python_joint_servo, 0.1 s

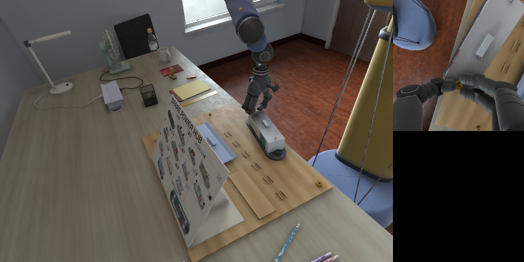R joints 63 59 -99 118 -64 -29 143, 535 -332 80, 6 1 -100, 100 0 6, 5, tips 0 -15 158, 15 11 159, -15 14 160. Torso joints 903. Camera 1191 188 707, -41 -64 -65, -77 62 -13
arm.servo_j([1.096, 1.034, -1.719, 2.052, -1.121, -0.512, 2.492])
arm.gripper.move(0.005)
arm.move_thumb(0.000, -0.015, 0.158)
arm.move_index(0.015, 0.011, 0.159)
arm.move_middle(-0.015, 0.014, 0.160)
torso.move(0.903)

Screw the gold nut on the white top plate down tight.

arm.servo_j([1.071, 1.022, -1.680, 2.049, -1.167, -0.530, 2.896])
arm.gripper.move(0.000)
arm.move_thumb(0.000, -0.012, 0.157)
arm.move_index(0.015, 0.008, 0.158)
arm.move_middle(-0.015, 0.011, 0.158)
